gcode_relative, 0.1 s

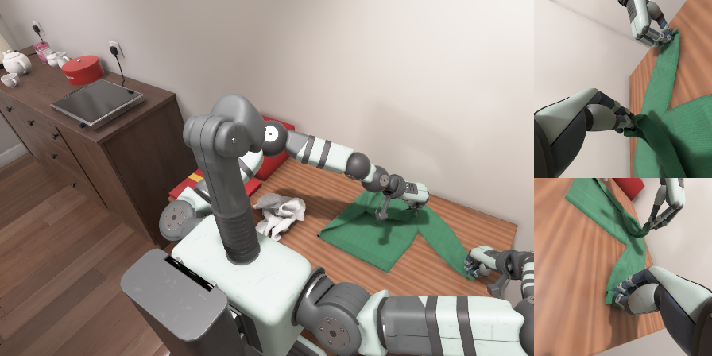R 459 -395 13, 2 3 -100, 62 79 4, 0, tips 14 40 101, 19 48 106, 4 46 105, -10 40 103. L 541 -205 87, 38 -2 -93, -46 86 -21, 0, tips 12 -35 106, 19 -44 106, 3 -42 106, -10 -39 102. Base. Camera -204 -329 863, 54 50 -67, 59 -80 -11

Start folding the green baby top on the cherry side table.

T2 G91 G1 X-6.3 Y5.8 Z3.4 A-0.2 B1.5 C1.1 S0.0
